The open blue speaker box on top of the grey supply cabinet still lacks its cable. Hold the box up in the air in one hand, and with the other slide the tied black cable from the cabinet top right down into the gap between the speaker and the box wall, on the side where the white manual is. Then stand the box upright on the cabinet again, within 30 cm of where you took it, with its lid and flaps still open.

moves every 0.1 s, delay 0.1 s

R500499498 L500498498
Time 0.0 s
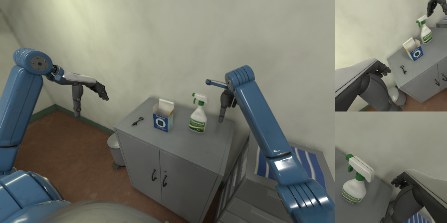C537 R580612407501600500546500589136t521485675i530648677m506649678r482650673l460647646e605611293 L408594395500600500454500411136t521515675i530352677m506351678r482350673l460353646e358611302

R500499498 Li499500500m500502500
Li497500500m500527498r500515502l500503502
Li494500500m500562479r501559491l502531509
Li493500499m502575446r502583458l509576494
L501499498m503552441r503567425l510584453
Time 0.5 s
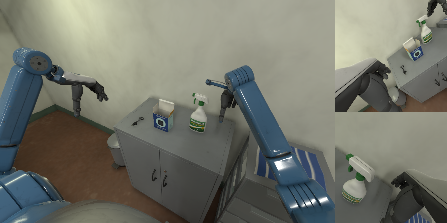C537 R579612407501600500546500589136t521485675i530648677m506649678r482650673l460647646e605611293 L408594395500600500454500411117t521516675i525352677m505403664r483397669l462377654e358611302

Lm502520460r502528437l506550436
Ll501512454
Lm501501491r501500493l500498481
Li500499500r500500498l501499493
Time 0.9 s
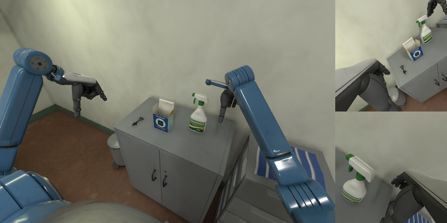C537 R579612407501600500546500589136t521485675i530648677m506649678r482650673l460647646e605611293 L408594395500600500454500411097t521516675i522357678m508438611r485443596l469446590e358612302

R499502499500501501500t500503501i500497501m500496500r500496500l500497501 L501500500500501500500t500497501i500502500m500500496l501499496
R498507499500501502500t500507501i500493501m500493500r500493500l500495503e502500499 L503502502500503500500t500493501i500506500
R494516498501503504500t500510501i500490501m500490500r500491500l500494504e507501496 L506506506500506500500t500490501i500508500
R491526497501505506500t500510500i500490500m500490500r500490500l500494503e512502493 L509510509501510500500t500490500i500509500
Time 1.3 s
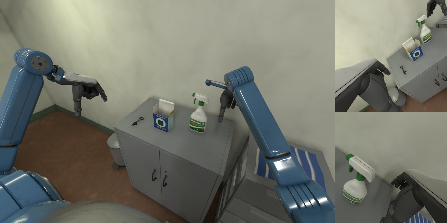C537 R578614407499600500547501588131t521490677i530642678m506643678r482644673l460643648e607612292 L408595396500600499452500412089t522510677i522362678m509438606r486443594l470445585e358611302

R488536495501507508500t500510500i500491500m500490500r500490500l501494503e515504489 L512513513501513500500t500490500i500509500
R485543492502508509500t500505500i500496500m500495500r500495500e519505486 L514517515500515500500t500490500i500510500
R483544488505509510500t500504500i500496500m500495500r500495500l500495502e514516480 L515518517500516499500t500490500i500510500
R481541483507509510500t500504500i500499500m500499500l500496502e503531474 L515519517501517499500t500490500i500510500
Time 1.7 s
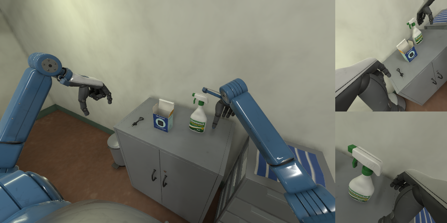C537 R572630406488599503556504583111t522501677i530632678m506633678r482634673l461636651e614616286 L413602402500600499435499424069t522497677i522375678m509438606r486443594l470445585e358609305

R479533478510508509500t500511501i500496500m500498500e496539469 L514519517501517499500t500489500i500510500
R477526475512507509500t500501500i500499500m500498500l500501500e495541464 L514519516501516499500t500489500i500511494
R475518475514505509500l500499500 L514519517501516499500t500490497i500511487
R473511476515503510500m500499500 L515519517502516499500t500491492i501509483
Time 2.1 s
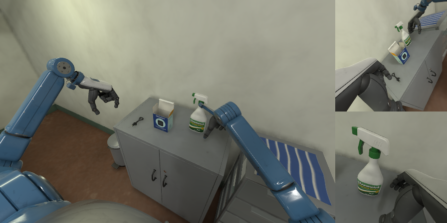C537 R562644398476595520565500576102t521507677i530629678m506630678r482631673l461634653e613633271 L419611410500600499419499442047t522483676i522390674m509438606r486443594l470445585e359605311

R470504479515500510500t500498500 L515519518502517499500t500490484i500503491
R469500484514499511500 L515519517501517499500i501503492
R467498491513498512500e487522476 L514519517501516500500t500497492i501503495
R466497496513498513500e485520480 L514519518501516500500t501496493
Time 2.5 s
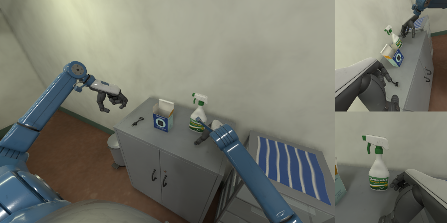C537 R548645391463584539566494575105t521503677i530630678m506630678r482630673l462627655e609645257 L425620418500600499407499464031t522471661i523398658m509438606r486443594l470445585e361601320

R467495502512498514500 L515519518501516499500t500497499i500501501m500500499r500500499
R468495507512498515500 L515518518501517499500t501494498i501505499m500500496r500499496l501499497
R469494513512498515500 L515518517501517499500t501499498i500500499m501500500r500499500l501500500
R470496517512498515500e474512495 L515518517501516499500t501499497i500502499m500500501r500500501l501500500
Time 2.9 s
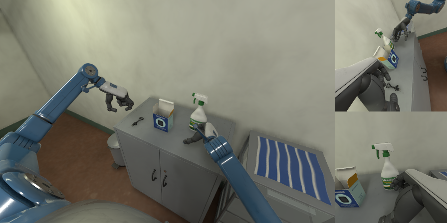C537 R533642393446567550564495576105t521503677i530630678m506630678r482630673l462627655e600652251 L432628426500600499401500488024t523466657i524402656m509438603r486443592l470444583e369599331

R472496520511499516500e473510499 L515519517501516500500t500502498i499497500m500500502l500500502
R474497522511500516500e469509501 L515519518501516500500
R476498522510500515500 L515518518501516500500
R479499520509500513500 L515518517501517500500
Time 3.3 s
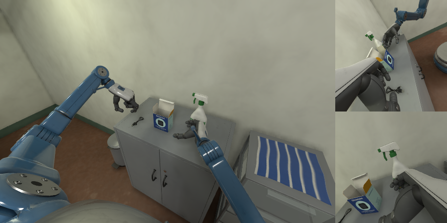C537 R520640403432546557564498577105t521503677i530630678m506630678r482630673l462627655e589655250 L438637434501600499401501512027t523467654i523400656m509438605r486443594l470444585e383602342

R485500515507501510500 L515518517502517500500
R490500510504501507500 L515518517501516501500
R495498505502501504500 L514517516501516501500
L514517516501516501500
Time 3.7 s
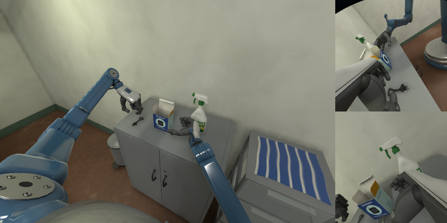C537 R514640409427532560563500577105t521503677i530630678m506630678r482630673l462627655e582657250 L444646442501600499407501536027t523467654i523399656m509438605r486443594l470444585e399601354

R501499499 L513515515501514501500
L512513513501512501500
L509509509502509501500
L506505505501506501500
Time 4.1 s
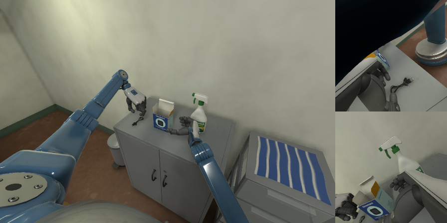C537 R514640409427531561564500577105t521503677i530630678m506630678r482630673l462627655e580657250 L449653449501600499416502554027t523467654i523399656m509438605r486443594l470444585e413596362

L502502501501503501500
hold
L500499498501500501500
R500499499
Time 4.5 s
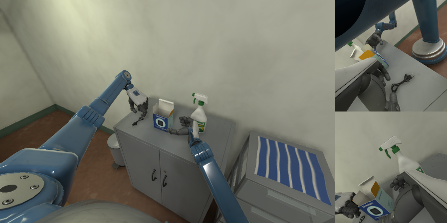C537 R514640409427531561564500577105t521503677i530630678m506630678r482630673l462627655e580657250 L450654450501600500419501558027t523467654i523399656m509438605r486443594l470444585e415595363

hold
hold
hold
R501497498 L500497496
hold
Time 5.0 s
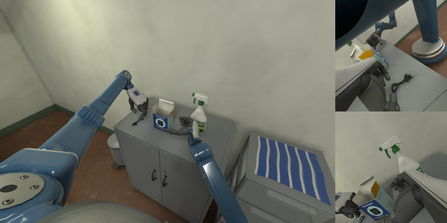C537 R514640409427531561564500577105t521503677i530630678m506630678r482630673l462627655e580657250 L450654450500600500418500558027t523467654i523399656m509438605r486443594l470444585e414595363

R500497498
hold
hold
R499500501t500501500m500499500r500499500l499500500
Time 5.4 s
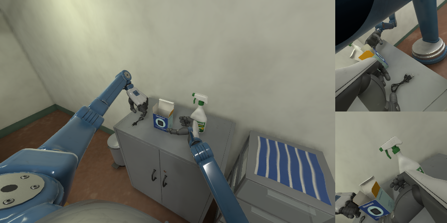C537 R514639409427531561564500577105t521503677i530630678m506630678r482630673l462627655e580657250 L450654450500600500418500558027t523467654i523399656m509438605r486443594l470444585e414596363

R497500505501499500500t500504500i500496500m500495500r500495500 L501499497
R493501510501497500500
R490503515500496500500t500504500i500496500m500495500r500495500e505488521 L501500498
R488504518500496500500t500500499i500501500m500499500e510483527 L501501498
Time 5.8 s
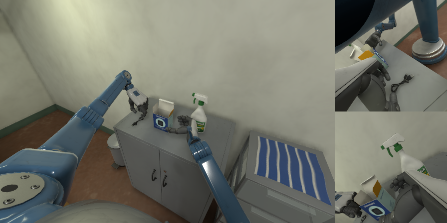C537 R510640413425531558561500579097t521507677i530626678m506624678r482625673l462624656e581655255 L450654450500600500418500558027t523467654i523399656m509438605r486443594l470444585e414596363

R486503519500496500500t500506500i500498500m500498500e515480530
R486502517500495500500t500501500i500499500m500499500e513480529 L501501497
R486501515500495500500t500503501i500501500e512479528 L501501497500499500500
R485501512500495500500t500499500i500498500e512477527 L501501497
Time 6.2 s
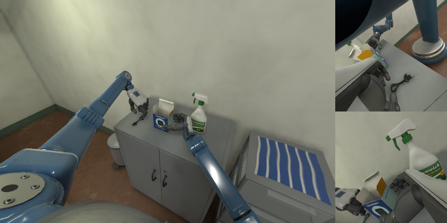C537 R503642421421530553555500583093t521510677i530625678m506623678r482624673l462624656e586647265 L450656449500600500418500558027t523467654i523399656m509438605r486443594l470444585e414596362

R486500511500495500500e509478526 L501500497
R487500510500496500500e508479525 L501500498
R489500509500497500500e509479524 L501501498
R493500506500497499500e506483518
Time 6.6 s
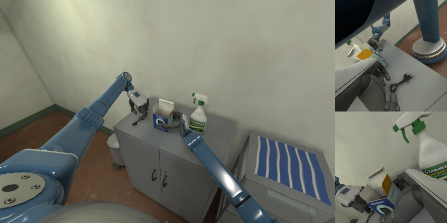C537 R497643425417530548550500587092t521510677i530623678m506623678r482624673l462624656e590639275 L451657449500600500418500557027t523467654i523399656m509438605r486443594l470444585e414597362

R496499503e501489512 L501499497
Re499494507
hold
hold
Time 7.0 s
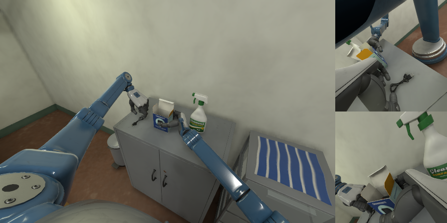C537 R496643426417530546548500587092t521510677i530623678m506623678r482624673l462624656e591637277 L451657449500600500418500557027t523467654i523399656m509438605r486443594l470444585e414597362

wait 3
Rt500504500i500498500m500496500r500497500l499502499 L501498498
Rt500507500i500494500m500493500r500493500l499498499 L503499498500499500500
Rt500510500i500491500m500491500r500490500l499496499 L504500498
Rt500511500i500490500m500490500r500490500l500494499 L505501499501499500500
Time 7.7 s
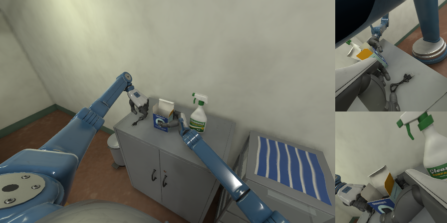C537 R496643426417531546548500587082t522515677i530619678m506618678r482619673l461621656e591637277 L451657449500600499418500557027t523467654i523399656m509438605r486443594l470444585e415597362

Rt500511500i500490500m500489500r500490500l500493499 L504501499
Rt500508500i500495500m499500500r500495500l500491500 L503502498
Rt500497500i500499500m500503500r500499500l500496500 L502503497
Rt500502499i500498499m500498499l500496500 L501504497
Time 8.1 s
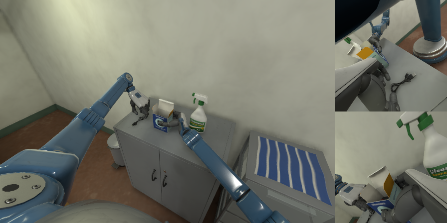C537 R496643426417531546548500587066t522523677i530609678m505611678r482609673l461611655e591637277 L453659450500600500417500556027t523467654i523399656m509438605r486443594l470444585e415598362

Rt500508499i500495499m500495499r500499500l500497500 L500504498
Rt500512499i500493499m500494499r500498500l500497500 L500504498
Rl500499500 L501504498
Rt501512499i500493500m500495500r500498500 L501504498
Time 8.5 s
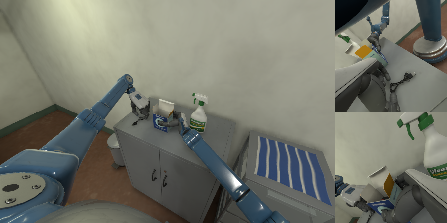C537 R496643426417531546548500587064t521524677i530608678m506609678r482609673l461608655e591637277 L453661450500600500417500556027t523467654i523399656m509438605r486443594l470444585e416599362

L501503498
Ri500493499r500498499 L500503498
Rr500498499 L500504497
L501504497
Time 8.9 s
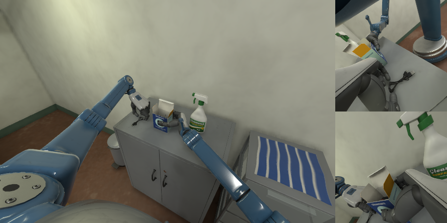C537 R496643426417531546548500587063t522524677i530607678m505608678r482608672l461608655e591637277 L453663450500600500417500556027t523467654i523399656m509438605r486443594l470444585e416599362

L501503498
L501503498
L500498497
L500497497i500500501
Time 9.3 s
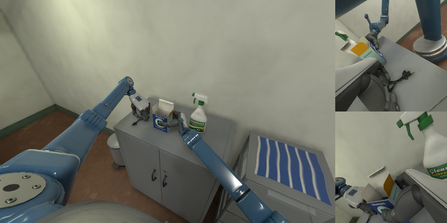C537 R496643426417531546548500587063t522524677i530607678m505608678r482608672l461608655e591637277 L453665450500600500417500556027t523467654i524400655m509438605r486443594l470444585e417599362

Li500500501
hold
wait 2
L502499498t500497500i500501500
L504499498t501493500i501505500
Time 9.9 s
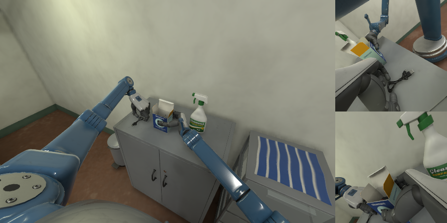C537 R496643426417531546548500587063t522524677i530607678m505608678r482608672l461608655e591637277 L453665450500600500417500556027t523467654i523400656m509438605r486443594l470444585e417599362

L506499498
Rt500511499i500495500r500499500 L506499498i500504500
Rt500510499 Lt500498500i500504500
Rm500497499 L501499497t500502500i499500500l500500499
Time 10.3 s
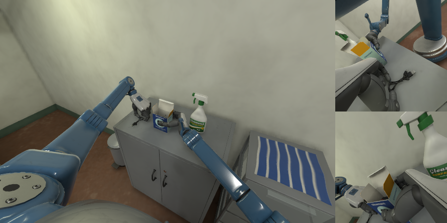C537 R496643426417531546548500587063t522524677i530607678m505608678r482608672l461608655e591637277 L455665450500600500417500556018t524461655i524405656m509438605r486443594l470444585e418600362

Ri500495499 L500499497500500500500t500500499i500502499m500500498r500500498l501500498
Lt500497498i501504498m500501495r500500496l501500496
Lt500496499r500500496l501499496
Lt501494499i501505499m500500495r500500496l501499496
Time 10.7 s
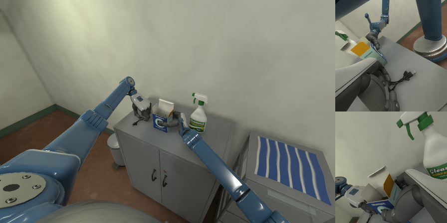C537 R496643426417530546549500587063t522524677i530607678m505608678r482608672l461608655e591637277 L455665449500600500417500556018t524462654i524407655m509439602r486443591l470444582e418600362

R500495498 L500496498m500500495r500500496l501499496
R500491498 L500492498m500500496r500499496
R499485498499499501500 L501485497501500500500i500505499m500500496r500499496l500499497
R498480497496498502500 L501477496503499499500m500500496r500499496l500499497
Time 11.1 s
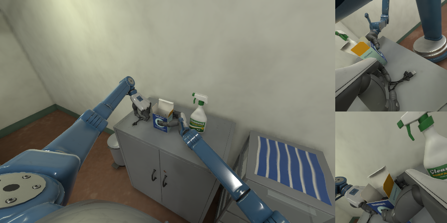C537 R496641426417531546548500587063t521524677i530607678m505608678r482608672l461608655e592636277 L455663449500600500417500556017t524461654i525407656m509439596r486443586l470443577e417599362

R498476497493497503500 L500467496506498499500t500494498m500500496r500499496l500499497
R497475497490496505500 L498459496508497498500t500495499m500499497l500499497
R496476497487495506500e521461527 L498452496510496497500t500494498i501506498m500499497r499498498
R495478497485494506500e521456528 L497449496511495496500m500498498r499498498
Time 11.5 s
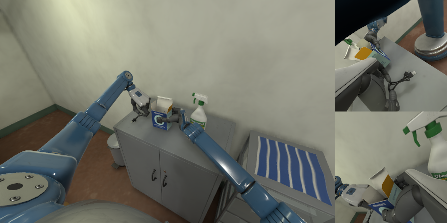C537 R494633425413530539544513589063t520524677i530608678m505608678r482608672l461608655e599626284 L454649449501600510415496553017t524461654i524407656m509438591r486442581l469441573e405601357

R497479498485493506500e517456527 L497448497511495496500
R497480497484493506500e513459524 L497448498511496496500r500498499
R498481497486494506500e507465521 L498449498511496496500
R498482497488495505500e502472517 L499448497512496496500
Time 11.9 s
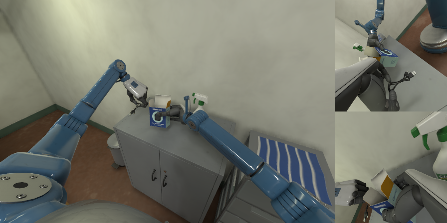C537 R492625424407529525535537586063t520524677i530608678m505608678r482608672l461608655e605611293 L453628450504596527412491546017t524460654i524407656m509437589r486439580l469441573e394598352

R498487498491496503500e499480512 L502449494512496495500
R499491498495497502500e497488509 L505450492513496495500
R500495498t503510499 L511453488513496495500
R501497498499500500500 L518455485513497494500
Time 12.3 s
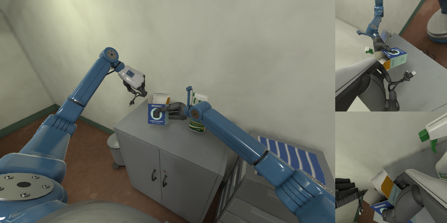C537 R491621423405527517528548583063t520524677i530608678m505608678r482608672l461608655e606606296 L455607449507589545408488538017t524460654i524407656m509437589r486439580l469441573e387596348

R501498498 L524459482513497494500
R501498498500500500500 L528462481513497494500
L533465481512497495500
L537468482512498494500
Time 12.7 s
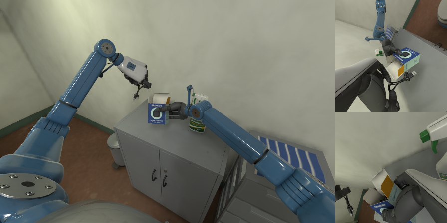C537 R491621423405527517528548583063t521524677i530608678m505608678r482608672l461608655e606606296 L465589444510578561406488531017t524460654i524407656m509437589r486439580l469441573e384598345

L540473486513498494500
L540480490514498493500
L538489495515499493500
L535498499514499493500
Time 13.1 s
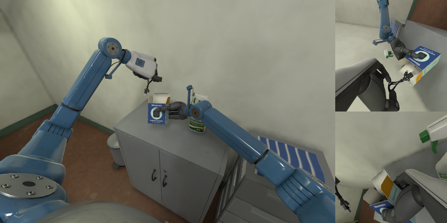C537 R491621423405527517528548583063t521524677i530608678m505608678r482608672l461608655e605606296 L481578440513565575404490525017t524460654i524407656m509437589r486439580l469441573e388603345

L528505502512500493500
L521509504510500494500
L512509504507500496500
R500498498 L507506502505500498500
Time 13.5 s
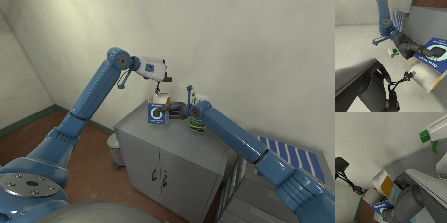C537 R491621423405527517529548583063t521524677i530608678m505608678r482608672l461608655e605606296 L492580442516551584403494522017t524460654i524407656m509437589r486439580l469441573e392612342

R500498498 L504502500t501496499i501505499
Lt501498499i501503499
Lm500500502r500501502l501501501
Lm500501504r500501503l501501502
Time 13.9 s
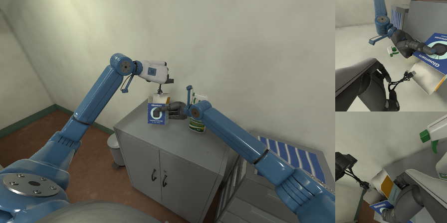C537 R491621423405527517529548583063t521524677i530608678m505608678r482608672l461608655e605606296 L493581443517548586403495522018t524461654i525407656m509437589r486439580l469441573e392613342

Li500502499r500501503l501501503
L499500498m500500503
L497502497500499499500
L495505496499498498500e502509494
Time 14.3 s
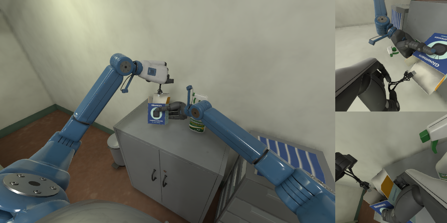C537 R491621423405527517529548583063t521524677i530608678m505608678r482608672l461608655e605606296 L493582443517548586403495522018t524461654i524407656m509437594r486440583l470442576e391614341

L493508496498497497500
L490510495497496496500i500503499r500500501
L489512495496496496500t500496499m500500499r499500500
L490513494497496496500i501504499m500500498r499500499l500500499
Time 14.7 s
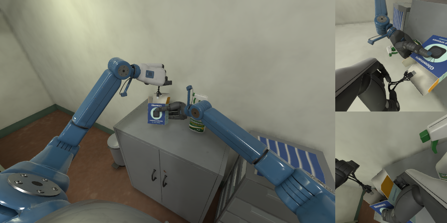C537 R491621423405527517529548583063t521524677i530608678m505608678r482608672l461608655e605606296 L489586442516551585402501518018t524461654i524407656m509437594r486440584l470442576e390618336

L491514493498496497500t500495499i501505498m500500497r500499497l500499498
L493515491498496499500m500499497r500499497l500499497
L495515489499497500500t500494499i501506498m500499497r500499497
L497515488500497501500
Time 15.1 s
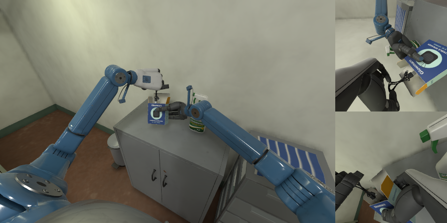C537 R491621423405527517528548583063t521524677i530608678m505608678r482608672l461608655e605606296 L485593439513553584401505512018t524461654i525407656m509436591r486440581l469441573e388623329

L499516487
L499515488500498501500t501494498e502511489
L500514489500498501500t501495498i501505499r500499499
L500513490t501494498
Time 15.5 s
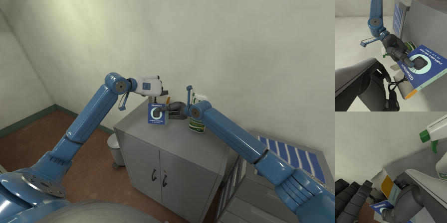C537 R491621423405527517529548583063t521524677i530608678m505608678r482608672l461608655e605606296 L484600435510553584401504509018t524461655i525408656m509436590r486439580l469441573e387628324

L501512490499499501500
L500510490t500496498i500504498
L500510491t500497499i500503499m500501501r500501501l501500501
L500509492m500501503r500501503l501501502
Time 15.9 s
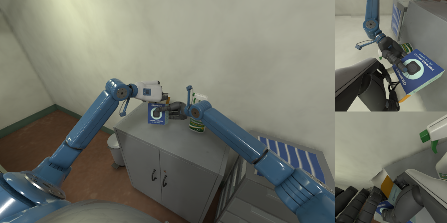C537 R491621423405527517528548583063t521524677i530608678m505608678r482608672l461608655e605606296 L484606431509554584400503508018t524461655i524407656m509436590r486439579l469441573e386630319

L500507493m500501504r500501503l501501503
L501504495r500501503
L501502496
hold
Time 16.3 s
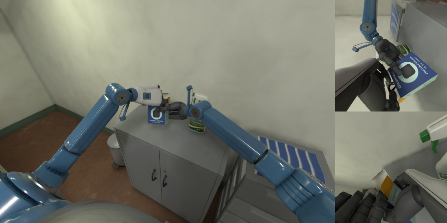C537 R491621423405527517529548583063t521524677i530608678m505608678r482608672l461608655e605606296 L484609430509554584400503508018t524461655i524407656m509437594r486441583l469442575e385631317

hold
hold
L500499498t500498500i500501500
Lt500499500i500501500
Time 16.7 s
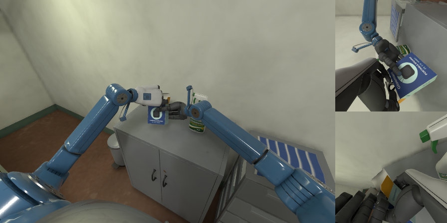C537 R491621423405527517529548583063t521524677i530608678m505608678r482608672l461608655e605606296 L484609429508554584400503508018t524461655i524407657m509437594r486441584l469442576e385631317

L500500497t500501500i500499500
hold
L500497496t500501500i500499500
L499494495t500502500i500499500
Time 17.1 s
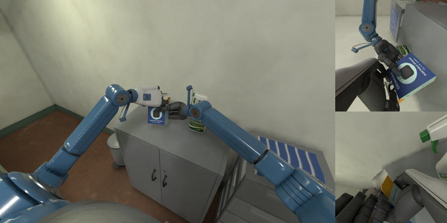C537 R491621423405527517529548583063t521524677i530608678m505608678r482608672l461608655e605606296 L484609429509554584400503508020t524463655i524406657m509437594r486441584l469442576e385632316

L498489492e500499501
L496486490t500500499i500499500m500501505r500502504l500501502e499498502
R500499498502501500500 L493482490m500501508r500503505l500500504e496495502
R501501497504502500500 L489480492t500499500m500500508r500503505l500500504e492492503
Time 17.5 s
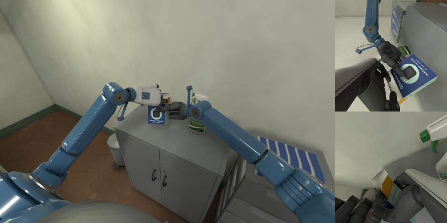C537 R491621424405527518529547583063t521524677i530608678m505608678r482608672l461608655e605606296 L482605426509554584400503508021t524464654i524405657m509438599r486443587l469443578e383631316

R500505496508503499500t501510499m501496499r500500501 L483479497m500500506r500500503l500500504e490489503
R500508495512504498500 L477481502r500500503e488488502
R499509494515505498500 L472483507498499500500m500500502r500500503l500500502e488486503
R499510494517505498500r500498499 L468484511496498500500r500500503l501501502e488485506
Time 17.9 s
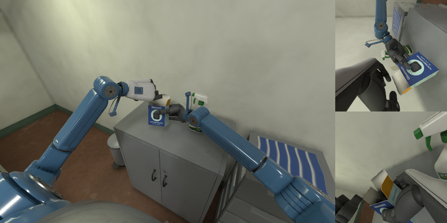C537 R491625423407526527535533588063t521524677i530608678m506608678r482608673l461608655e605615291 L472597426509554584400504508020t524463655i524405657m509438605r486444592l469443582e378626316

R499512494519506498500 L467486513493497500500r500499502e490483509
R499513494519506498500 L467487514491496499500
R499513494517506499500 L467489514489495499500l500501501
R499514495515505499500 L468490513488494499500
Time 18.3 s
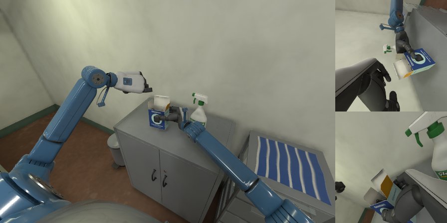C537 R491630422411521539542508590063t521524677i530608678m506608678r482607672l461608655e596633280 L458593432506564576400506503020t524463655i524404657m509438605r486443594l470444584e374618320

R500517496511504499500 L471491512488494500500
R500517497507503500500e477520486 L476492510490495500500
R500515498504502501500e486511493 L483493507493497500500
R500513498e493504498 L489495504496498500500
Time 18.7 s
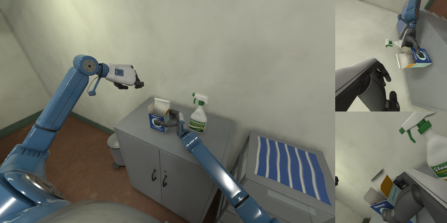C537 R491637422413518545545497589063t521524677i530608678m506608678r482607672l461608655e589642272 L448591436503575566400507496020t524463655i524404657m509438605r486443594l469445584e371610324

R500509498e496500501
R501506498e498498502
R501503498e500497504
R501501499e501496505
